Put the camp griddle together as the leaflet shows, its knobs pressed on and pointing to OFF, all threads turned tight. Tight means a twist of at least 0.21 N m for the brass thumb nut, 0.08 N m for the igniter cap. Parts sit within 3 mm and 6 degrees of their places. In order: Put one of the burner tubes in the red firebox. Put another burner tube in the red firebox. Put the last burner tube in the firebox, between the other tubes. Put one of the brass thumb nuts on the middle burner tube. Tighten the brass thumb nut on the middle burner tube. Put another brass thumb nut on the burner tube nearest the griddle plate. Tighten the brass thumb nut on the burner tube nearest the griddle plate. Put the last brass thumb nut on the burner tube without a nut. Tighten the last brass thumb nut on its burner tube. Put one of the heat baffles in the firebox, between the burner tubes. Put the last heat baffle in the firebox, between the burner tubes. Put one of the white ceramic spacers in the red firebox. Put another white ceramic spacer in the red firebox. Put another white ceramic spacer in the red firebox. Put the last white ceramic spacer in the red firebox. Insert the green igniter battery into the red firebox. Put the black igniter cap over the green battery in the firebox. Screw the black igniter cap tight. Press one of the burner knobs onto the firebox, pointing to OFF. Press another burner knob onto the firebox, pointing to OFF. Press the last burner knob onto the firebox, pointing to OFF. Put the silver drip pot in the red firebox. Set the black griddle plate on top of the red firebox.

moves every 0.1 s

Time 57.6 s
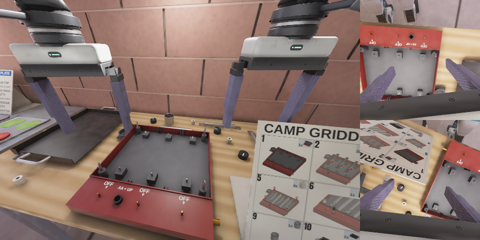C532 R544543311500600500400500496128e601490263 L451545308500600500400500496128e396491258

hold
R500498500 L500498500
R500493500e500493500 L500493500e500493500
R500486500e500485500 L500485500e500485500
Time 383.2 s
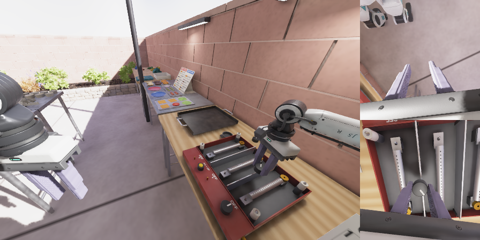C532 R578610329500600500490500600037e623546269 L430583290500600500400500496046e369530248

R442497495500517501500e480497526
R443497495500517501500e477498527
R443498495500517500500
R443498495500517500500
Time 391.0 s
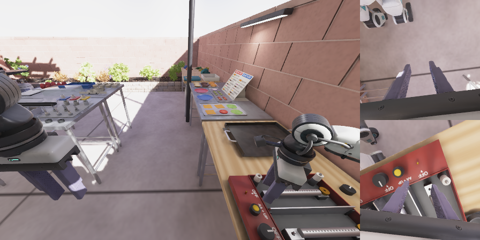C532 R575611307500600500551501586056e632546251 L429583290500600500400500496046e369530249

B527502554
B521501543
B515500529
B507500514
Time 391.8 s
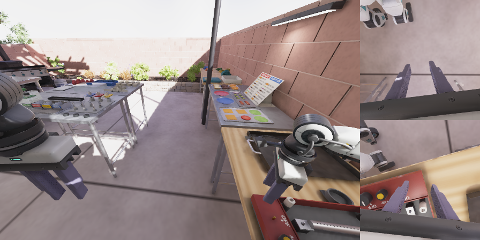C532 R575611307500600500551500586056e631546256 L430583290500600500400500496046e369530249

hold
hold
R513497498
R527494495
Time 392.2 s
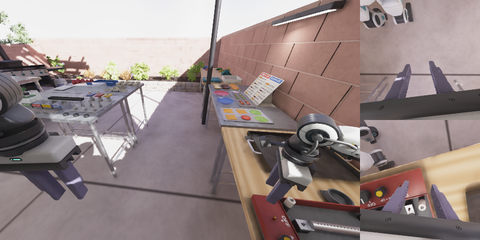C532 R579610306500600500551500586056e632546254 L430583290500600500400500496046e369530248

R542496492500501500500
R553499491
R558502490500501500500
R559503489500502500500
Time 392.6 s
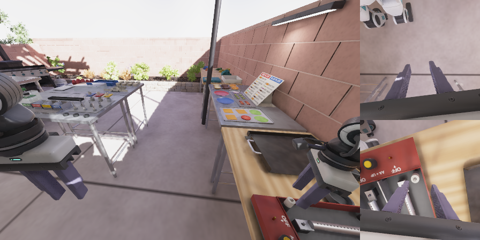C532 R602610302499600500552501585056e637544237 L430583290500600500400500496046e368530248

R559503489
R559502489500501499500
R559503489500501499500
R559503489
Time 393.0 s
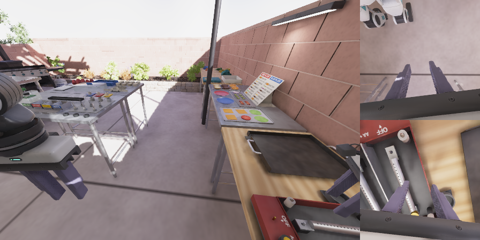C532 R628611297499600500554501584056e638542224 L430583290500600500400500496046e369530248

R559504489500501499500e500499486
R558503489500502499500e500501491
R558503489e500502495
R558504488500501499500
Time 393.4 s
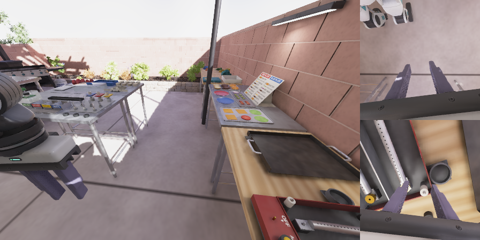C532 R654612292499600500556501583056e637542219 L430583290500600500400500496046e369530248

R558504487500502499500
R558504488500502499500
R558506489500501499500
R555509489500501499500
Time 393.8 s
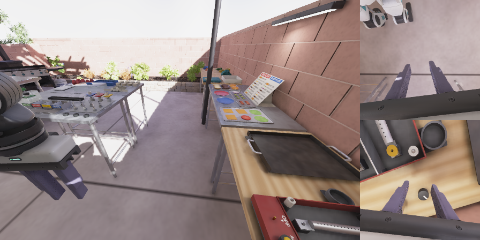C532 R680614287499600500558501582056e638542224 L430583290500600500400500496046e369530248

R542513491
R527515495500501499500
R513510499
hold
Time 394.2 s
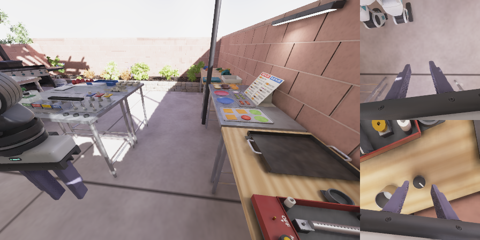C532 R690619285499600500559501581056e637544232 L430583290500600500400500496046e368530248

hold
hold
R499509499
R499518498
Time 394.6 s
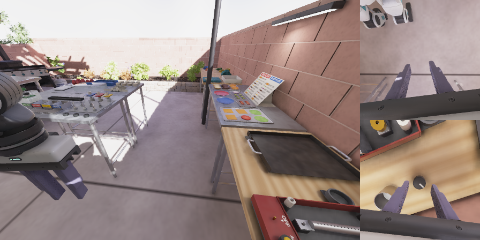C532 R690622284499600500559500581056e637544232 L430583290500600500400500496046e369530249

R499523498
R500523499
R500520500
R500515500
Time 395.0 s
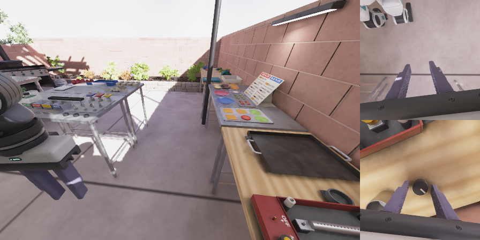C532 R689631284499600500559500581056e637546233 L430583290500600500400500496046e369530248

R500507500500500499500
hold
hold
R500500501500500500460
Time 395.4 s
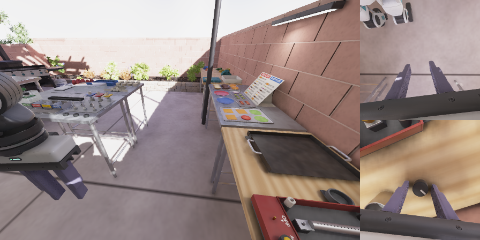C532 R689632284500600500559500581056e637546233 L430583290500600500400500496046e369530249

R500500501500500500460
R500500500500500500460
R500500500500500500460
hold
R500500500
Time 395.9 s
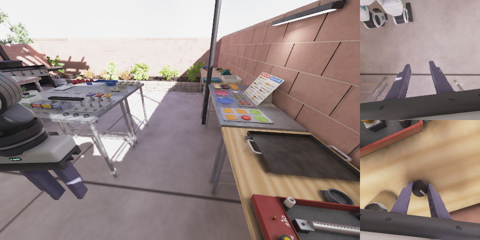C532 R689632284500600500559500581037e637546233 L430583290500600500400500496046e369530249

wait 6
R500500499
hold
hold
hold
R499486500
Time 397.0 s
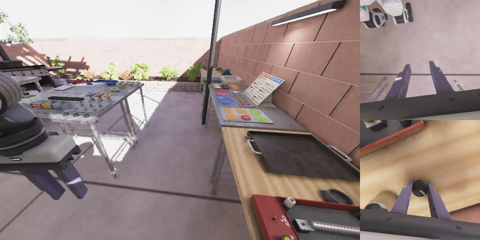C532 R689632284500600500559500581037e637546233 L430583290500600500400500496046e369530249

R497469500
R491455500500501501500
R482450501
R467457501500503500500
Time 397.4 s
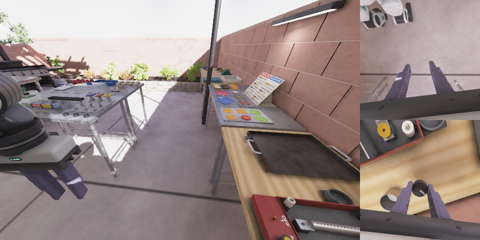C532 R685615284500600500560500580037e638542226 L430583290500600500400500496046e369530249

R452469501500504500500e499497469 Le500499500
R443485501499504501500
R439499502499505501500
R438506502499506501500
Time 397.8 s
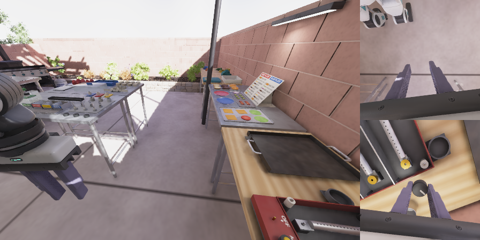C532 R662607285501600500565499576037e637541214 L430583290500600500400500496046e369530249

R437507503500506502500
R437506504500506502500e499501494
R437504504500507502500e500502500
R437501505500507501500e502504507
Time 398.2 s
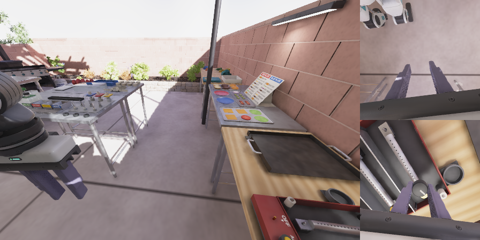C532 R636608286501600500572499570037e636540211 L430583290500600500400500496046e369530249

R436499506500507501500
R437498506500508501500
R437498506499508502500
R437498506499507502500
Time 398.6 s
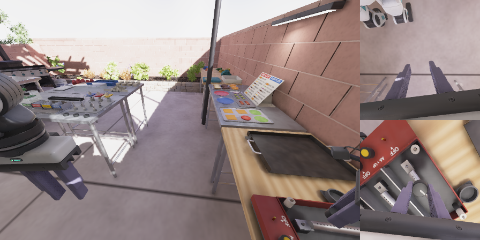C532 R609608288501600500579499561037e637542219 L430584290500600500400500496046e369530249

R438499505500507501500
R439503504500508501500
R442507504500507501500
R456513503500505501500
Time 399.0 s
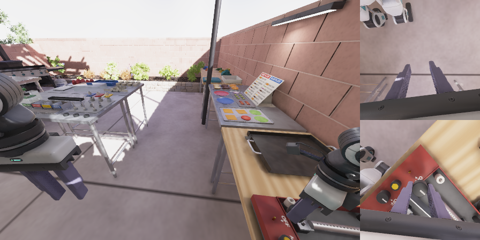C532 R582609290501600500585499552037e636544239 L430583290500600500400500496046e369530249

R472516502500503501500
R487511501
R496504500
hold
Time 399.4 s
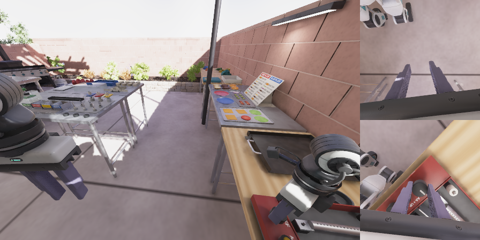C532 R574614291500600500587500550037e635546246 L430583290500600500400500496046e369530248

hold
hold
R501502501
R501504501500501500500
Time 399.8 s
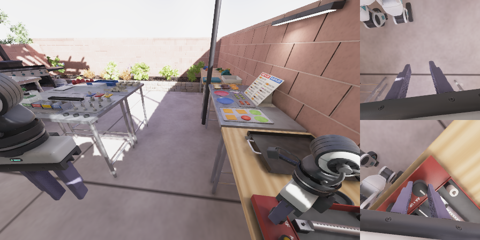C532 R575614291500600500587500550037e635546246 L430583290500600500400500496046e369530248

R501506501
R500506501
R500506500
R500505500
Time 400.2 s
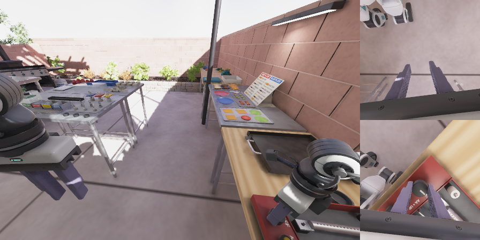C532 R575617291500600500587500549037e635547246 L430584290500600500400500496046e369530248

R500505500
R500506500
R500506500
R500505500
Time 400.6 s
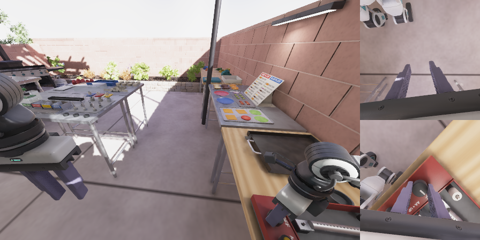C532 R575619291500600500587500549037e635547246 L430584290500600500400500496046e369530248

hold
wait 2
R500504500
R500506500
R500509500
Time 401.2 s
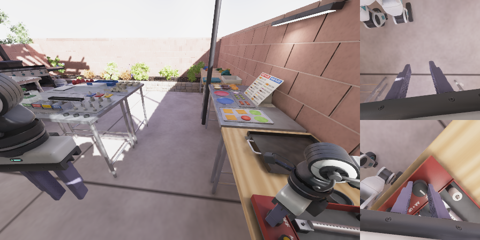C532 R575620291500600500587500549037e635548246 L430584290500600500400500496046e369530249

R500511500
R501512500
R501513500
hold
hold
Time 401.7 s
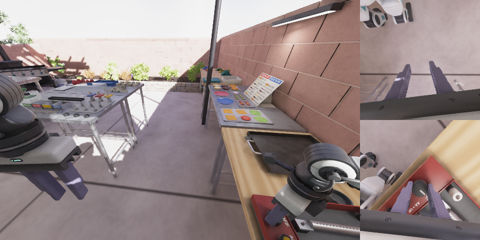C532 R575620292500600500587500549037e635548247 L430584290500600500400500496046e369530249

R501508499
R501503499
R501500499
R501498500
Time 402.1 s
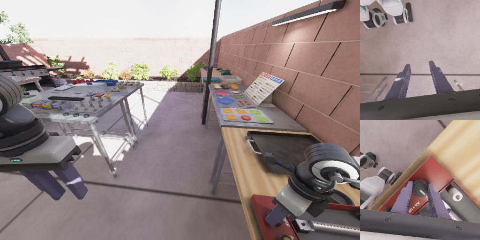C532 R575619291500600500587500549037e635548246 L430583290500600500400500496046e369530248

R501497500
hold
hold
R500500500500500500500
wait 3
R500500500500500500513
hold
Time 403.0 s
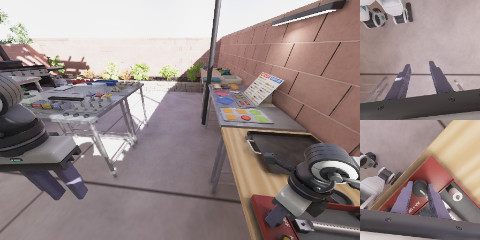C532 R575620291500600500587500549037e635548246 L430583290500600500400500496046e369530248

hold
hold
hold
hold
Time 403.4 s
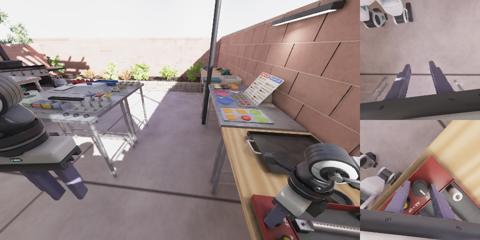C532 R575620291500600500587500549050e635548246 L430583290500600500400500496046e369530248

R500496500500500500526
R501485499499500500500
R505478498
R516482496500503500500
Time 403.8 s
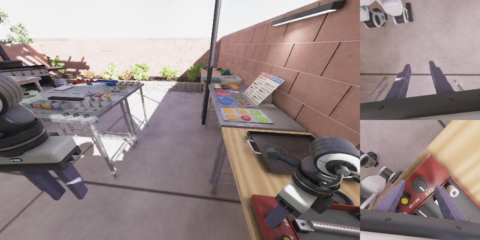C532 R575614291500600500587500549076e635546245 L430583290500600500400500496046e369530248

R530490492500506500500
R544495488500509500500
R554497486500512500500
R557498484500513500500
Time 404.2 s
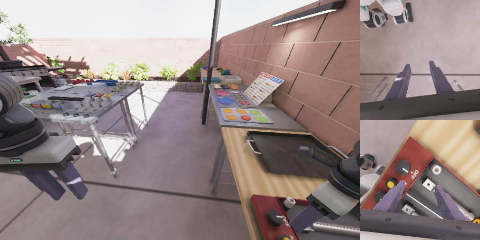C532 R593611286500600500593500537076e638542225 L430583290500600500400500496046e368530248

R557498483500513500500e496493450
R557499483499513499500
R557499483499513499500
R558499482500513499500
